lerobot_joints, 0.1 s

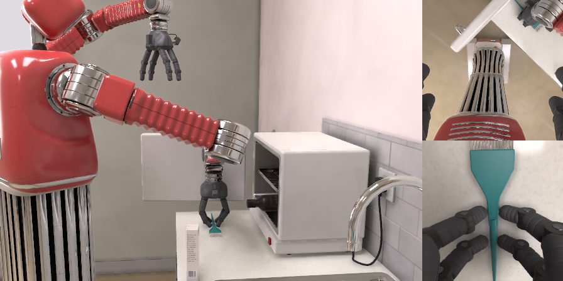R joints 65 38 -89 90 -111 75 97, 498 -191 15, 1 0 -100, -75 66 0, 12, tips 18 -13 147, 18 15 147, -18 12 147, -18 -13 147. L joints 128 10 -92 87 -54 97 -12, 398 -35 508, 0 0 -100, 0 -100 0, 126, tips 18 74 147, 18 -74 147, -18 -74 147, -18 74 147. Torso joints 535. Camera -431 -1082 506, 71 69 -16, 70 -72 0
{"right_j1.pos": 65.3, "right_j2.pos": 37.5, "right_j3.pos": -89.5, "right_j4.pos": 90.3, "right_j5.pos": -111.2, "right_j6.pos": 74.8, "right_j7.pos": 96.5, "right_grip.pos": 10, "right_thumb_x.pos": 18.4, "right_thumb_y.pos": -13.2, "right_thumb_z.pos": 146.7, "right_index_x.pos": 18.4, "right_index_y.pos": 14.9, "right_index_z.pos": 146.6, "right_middle_x.pos": -18.4, "right_middle_y.pos": 12.4, "right_middle_z.pos": 146.9, "right_ring_x.pos": -18.4, "right_ring_y.pos": -13.0, "right_ring_z.pos": 147.0, "left_j1.pos": 128.2, "left_j2.pos": 10.3, "left_j3.pos": -91.6, "left_j4.pos": 86.9, "left_j5.pos": -53.6, "left_j6.pos": 96.7, "left_j7.pos": -11.6, "left_grip.pos": 100, "left_thumb_x.pos": 18.4, "left_thumb_y.pos": 74.0, "left_thumb_z.pos": 146.6, "left_index_x.pos": 18.4, "left_index_y.pos": -74.0, "left_index_z.pos": 146.6, "left_middle_x.pos": -18.4, "left_middle_y.pos": -74.0, "left_middle_z.pos": 146.6, "left_ring_x.pos": -18.4, "left_ring_y.pos": 74.1, "left_ring_z.pos": 146.5, "t1.pos": 534.7}

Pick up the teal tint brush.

{"right_j1.pos": 65.1, "right_j2.pos": 37.4, "right_j3.pos": -89.6, "right_j4.pos": 90.1, "right_j5.pos": -111.3, "right_j6.pos": 74.6, "right_j7.pos": 96.4, "right_grip.pos": 3, "right_thumb_x.pos": 18.4, "right_thumb_y.pos": -8.2, "right_thumb_z.pos": 146.7, "right_index_x.pos": 18.4, "right_index_y.pos": 9.9, "right_index_z.pos": 146.6, "right_middle_x.pos": -18.4, "right_middle_y.pos": 6.5, "right_middle_z.pos": 146.9, "right_ring_x.pos": -18.4, "right_ring_y.pos": -7.0, "right_ring_z.pos": 147.0, "left_j1.pos": 128.2, "left_j2.pos": 10.2, "left_j3.pos": -91.6, "left_j4.pos": 86.7, "left_j5.pos": -53.6, "left_j6.pos": 96.8, "left_j7.pos": -11.7, "left_grip.pos": 100, "left_thumb_x.pos": 18.4, "left_thumb_y.pos": 74.0, "left_thumb_z.pos": 146.6, "left_index_x.pos": 18.4, "left_index_y.pos": -74.0, "left_index_z.pos": 146.6, "left_middle_x.pos": -18.4, "left_middle_y.pos": -74.0, "left_middle_z.pos": 146.6, "left_ring_x.pos": -18.4, "left_ring_y.pos": 74.1, "left_ring_z.pos": 146.5, "t1.pos": 534.6}
